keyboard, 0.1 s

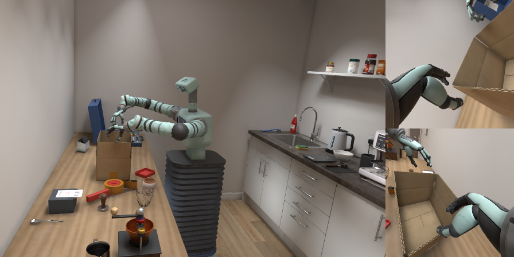R -474 437 1882, 26 94 -24, -68 -1 -74, 40, tips 13 13 104, 17 63 105, 4 70 105. L -433 451 1592, -44 90 2, 83 42 -36, 54, tips 13 -12 105, 18 -87 105, 4 -69 105. Base. Camera 733, 2 21 98, 100 -9 0

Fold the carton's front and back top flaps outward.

R> d7 f1 s9 i1 q4 l1 x7 index 0 -3 0 middle 0 -2 0 L> a6 r5 w7 k3 e3 x5 thumb 0 -1 0 middle 0 2 0
